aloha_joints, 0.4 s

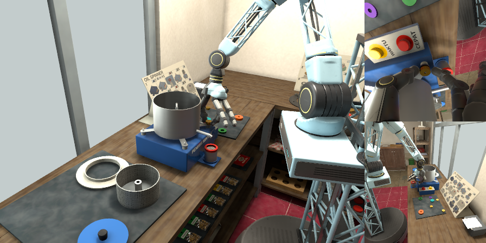R joints 76 31 52 132 -17 31 -155, 479 -170 146, 8 27 -96, -79 61 10, 29, tips 0 -27 176, 30 124 157, 0 25 178, -30 124 157. Torso joints 476. Base. Camera 376 1023 755, 17 -87 -46, -98 -20 1
[1.330, 0.549, 0.914, 2.310, -0.291, 0.548, -2.703, 0.19, 0.000, -0.027, 0.176, 0.030, 0.124, 0.157, 0.000, 0.025, 0.178, -0.030, 0.124, 0.157, 0.476, 0.000, 0.000, 0.000]

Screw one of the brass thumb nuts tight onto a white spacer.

[1.331, 0.554, 0.919, 2.311, -0.301, 0.544, -2.695, 0.19, 0.000, -0.027, 0.175, 0.030, 0.124, 0.158, 0.000, 0.025, 0.178, -0.030, 0.123, 0.158, 0.476, 0.000, 0.000, 0.000]
